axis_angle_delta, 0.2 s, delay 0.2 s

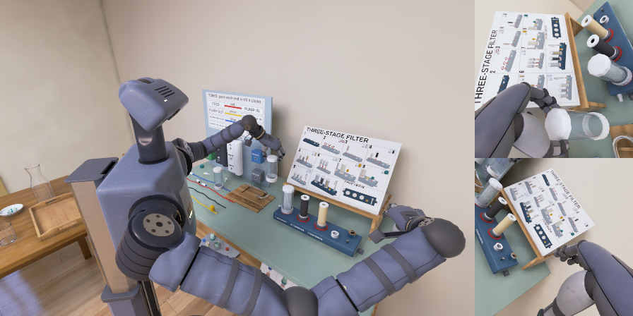R 698 -141 260, 29 31 -91, 23 90 37, 96, tips 15 -12 123, 21 106 124, 4 106 125, -13 107 122, -28 104 102. L 491 413 264, 14 35 -92, -91 41 2, 45, tips 15 -15 125, 24 -76 126, 6 -75 125, -10 -43 56, -22 -41 51. Base. Camera 213 -602 742, 9 91 -41, 99 -12 -3

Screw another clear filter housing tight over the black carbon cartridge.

right position: 0.0 0.0 0.0; rotation: 0.75 0.40 0.53 0.1
left position: 5.2 -7.6 4.4; rotation: -0.27 -0.17 -0.95 2.7; gripper: 3.1; thumb: 0.4 -3.5 -1.0; index: -0.2 1.9 -0.4; middle: 0.0 1.8 -0.6; ring: 0.0 0.0 0.0; little: 0.1 0.1 0.1
base: 0.0 0.0 0.0
